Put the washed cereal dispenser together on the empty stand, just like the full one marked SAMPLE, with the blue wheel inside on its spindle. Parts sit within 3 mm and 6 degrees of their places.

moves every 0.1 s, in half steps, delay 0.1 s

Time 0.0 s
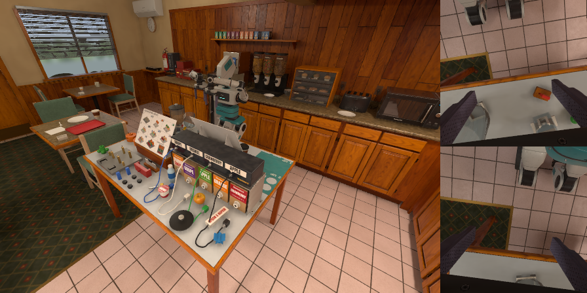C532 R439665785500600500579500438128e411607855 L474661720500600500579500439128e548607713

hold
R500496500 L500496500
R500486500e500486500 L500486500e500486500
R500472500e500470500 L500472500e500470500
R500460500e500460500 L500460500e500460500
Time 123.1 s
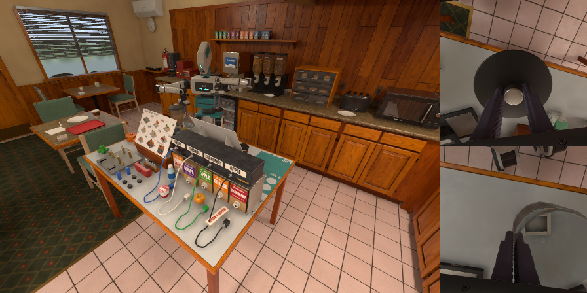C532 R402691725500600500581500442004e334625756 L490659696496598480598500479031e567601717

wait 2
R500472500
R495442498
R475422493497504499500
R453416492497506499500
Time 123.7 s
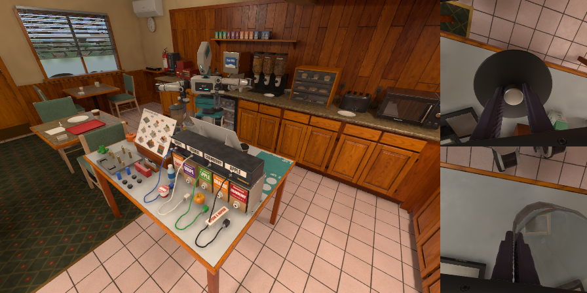C532 R401683724500600500581500442004e334622756 L490659696496598480598500479031e567601717

R434416489497508499500e477464549
R427420487496508502500e476470551
R427422486496508502500e481474547
R425422486496508500500
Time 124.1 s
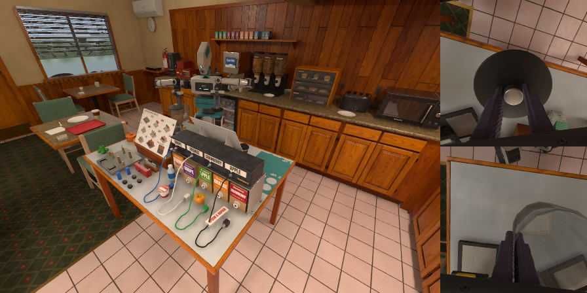C532 R387665722500600498578499437004e329615766 L490659696496598480598500479031e567602717

R425420486496508500500
R425422488496508502500e492478532
R425424486496510502500e495468530
R422430485496510500500e498464531
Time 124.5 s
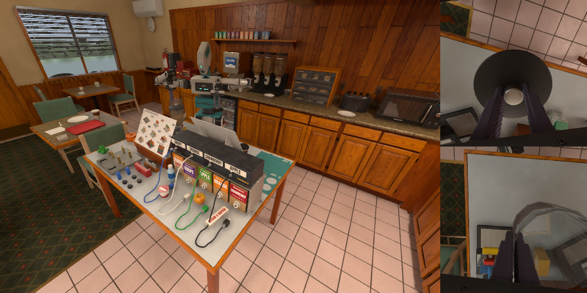C532 R370648719500600496574497433004e326611774 L490659696496598480598500479031e567601717

R412444483496508500500e497470534
R402462483496508500500e495486530
R396478481496508500500e495498524
R394488480496508502500
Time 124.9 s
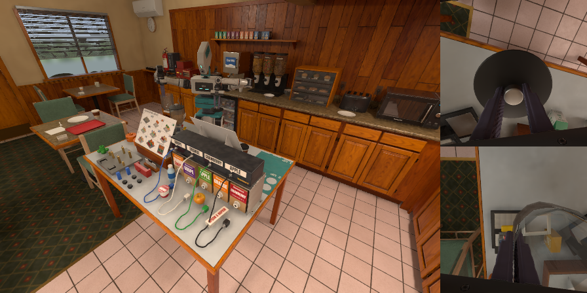C532 R350637715501600494569495428004e325605781 L490659696496598480598500479031e567601717

R394494482496508502500
R402498483496508502500
R429516487496506502500
R462532492
